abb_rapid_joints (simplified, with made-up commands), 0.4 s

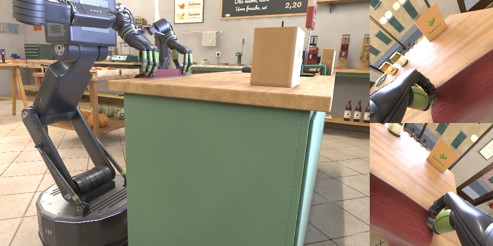R joints 71 41 -84 120 32 -83 81, 479 -116 900, 9 1 -100, 100 -1 9, 0, tips 16 39 123, 21 54 125, 4 54 124, -12 49 122, -27 51 110. L joints 34 24 -39 119 13 -98 45, 482 119 902, 9 0 -100, -100 0 -9, 0, tips 15 -39 124, 22 -53 126, 4 -52 125, -12 -47 122, -27 -49 110. Torso joints 410. Camera 1068 -929 948, -46 86 -23, 88 48 2
T_ROB_R: MoveAbsJ [70.5,41.3,-84.4,120.1,32.3,-82.7,81.2], v10, fine, tool0;
T_ROB_R: g_MoveTo 0.0;
T_ROB_R: Set_thumb [15.6,39.2,123.0];
T_ROB_R: Set_index [21.2,53.9,124.9];
T_ROB_R: Set_middle [3.9,54.2,124.4];
T_ROB_R: Set_ring [-12.4,49.3,121.6];
T_ROB_R: Set_little [-27.2,51.3,109.6];
T_ROB_L: MoveAbsJ [33.9,24.0,-38.8,119.4,13.1,-97.6,44.7], v10, fine, tool0;
T_ROB_L: g_MoveTo 0.0;
T_ROB_L: Set_thumb [15.5,-39.1,123.5];
T_ROB_L: Set_index [21.9,-53.2,125.8];
T_ROB_L: Set_middle [4.4,-52.1,124.6];
T_ROB_L: Set_ring [-12.5,-47.4,122.0];
T_ROB_L: Set_little [-27.4,-49.3,109.5];
Set_torso [410.2];

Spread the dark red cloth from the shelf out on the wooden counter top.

T_ROB_R: MoveAbsJ [73.9,34.8,-83.0,98.8,39.5,-72.5,69.5], v300, fine, tool0;
T_ROB_R: g_MoveTo 0.3;
T_ROB_R: Set_thumb [16.6,46.1,120.5];
T_ROB_R: Set_index [20.7,49.6,122.7];
T_ROB_R: Set_middle [3.9,51.3,123.5];
T_ROB_R: Set_little [-27.1,51.8,109.6];
T_ROB_L: MoveAbsJ [43.5,18.9,-37.7,97.9,16.6,-88.7,38.1], v300, fine, tool0;
T_ROB_L: Set_thumb [15.7,-48.2,120.3];
T_ROB_L: Set_index [20.9,-46.6,123.4];
T_ROB_L: Set_middle [4.5,-50.4,123.8];
T_ROB_L: Set_little [-27.3,-49.3,109.5];
